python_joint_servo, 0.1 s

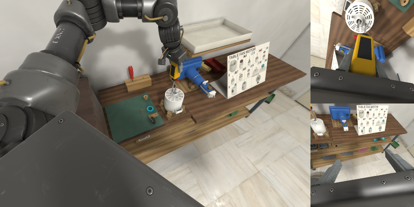R joints 7 83 28 139 -66 2 -92, 449 -379 440, 72 42 -56, 66 -66 36, 110. L joints 107 35 -103 95 -70 -1 133, 628 243 317, 34 -10 -94, 31 95 1, 42. Torso joints 823. Base. Head 33 52. Camera 112 40 712, 52 34 -78, 54 -84 0
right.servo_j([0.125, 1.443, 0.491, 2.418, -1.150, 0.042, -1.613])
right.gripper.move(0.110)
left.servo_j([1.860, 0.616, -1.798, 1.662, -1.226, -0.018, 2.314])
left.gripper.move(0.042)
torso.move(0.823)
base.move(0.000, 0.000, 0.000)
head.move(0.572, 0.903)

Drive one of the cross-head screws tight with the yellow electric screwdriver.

right.servo_j([0.125, 1.452, 0.481, 2.414, -1.139, 0.040, -1.614])
left.servo_j([1.848, 0.616, -1.801, 1.651, -1.217, -0.013, 2.305])
left.gripper.move(0.032)
